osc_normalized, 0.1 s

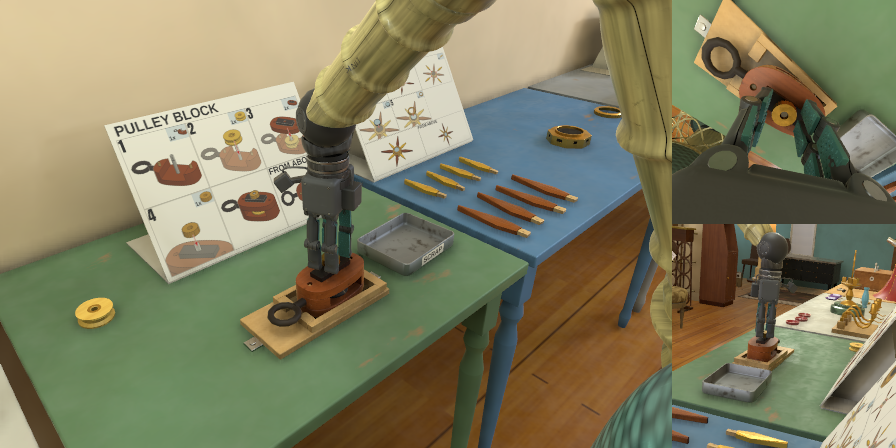R 618 -275 101, 0 0 -100, 17 -98 0, 41. Camera 202 311 569, 49 -71 -50, -83 -56 -1

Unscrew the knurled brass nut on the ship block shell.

[0.000, -0.001, 0.002, 0.000, 0.000, 0.000, 0.99]
